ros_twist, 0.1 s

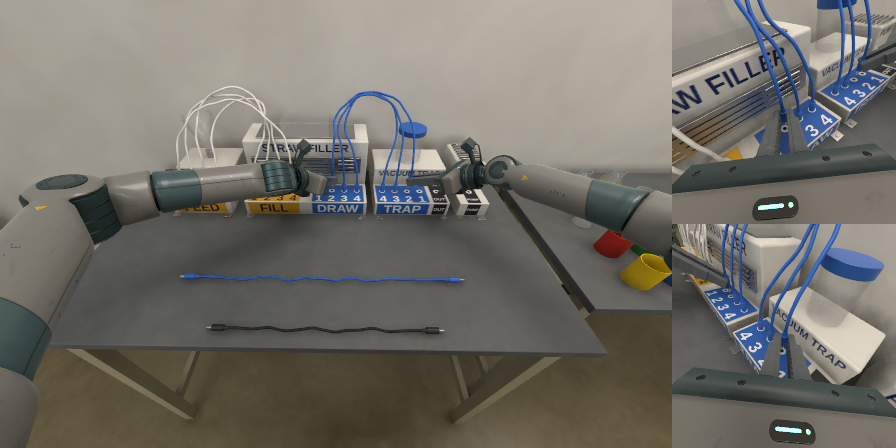R 838 -222 97, 61 61 -50, 71 -71 0, 12. L 836 29 99, 74 -46 -50, -53 -85 0, 12. Base. Camera 140 1 570, 73 1 -69, 2 -100 0

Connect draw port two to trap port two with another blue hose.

right_twist: {linear: {x: 0.000, y: 0.005, z: 0.000}, angular: {x: 0.00, y: 0.00, z: 0.00}}
right_gripper: {position: 0.000}
left_twist: {linear: {x: 0.000, y: 0.005, z: 0.001}, angular: {x: 0.00, y: 0.00, z: 0.00}}
left_gripper: {position: 0.000}
cmd_vel: {linear: {x: 0.000, y: 0.000}, angular: {z: 0.00}}
